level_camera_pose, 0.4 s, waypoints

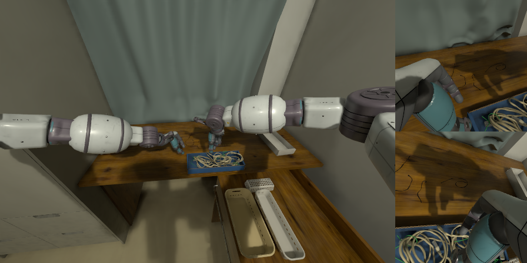R 91 532 570, -13 97 -23, 47 26 84, 17, tips 21 32 153, 23 84 155, 9 54 93. L -92 547 587, 50 86 1, 1 0 -100, 18, tips 21 -31 153, 22 -86 155, 8 -54 93. Base. Head 0 36. Camera 751, 0 58 81, 100 0 0
R523633393487597477547526584017t500500500i500500500m500500500 L477637397550586501501500400018t500500500i500500500m500500500 B500500500 E500500

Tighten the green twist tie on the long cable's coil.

R521633392487597477547526584020t500496500i499504500m500499501 L476637397550586501501500400019t501500501
